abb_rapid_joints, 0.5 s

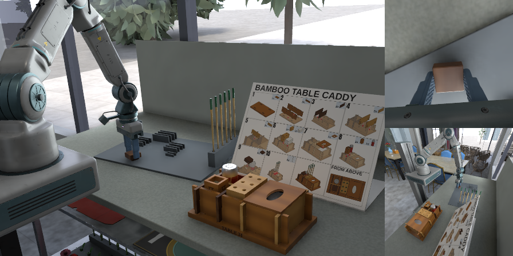R joints -32 49 -17 116 39 20 -5, 482 135 832, 1 1 -100, 21 98 1, 43. Torso joints 598. Base. Camera -325 -913 1345, 69 65 -32, 66 -75 -7
MoveAbsJ [-31.5,48.6,-16.6,116.2,39.1,20.0,-4.8], vmax, fine, tool0;
g_MoveTo 42.8;
Set_torso [598.3];
Set_base [0.0,0.0,0.0];

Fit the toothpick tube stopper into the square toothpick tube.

MoveAbsJ [-24.6,41.0,-17.2,123.2,35.5,19.8,-11.7], vmax, fine, tool0;
g_MoveTo 32.8;
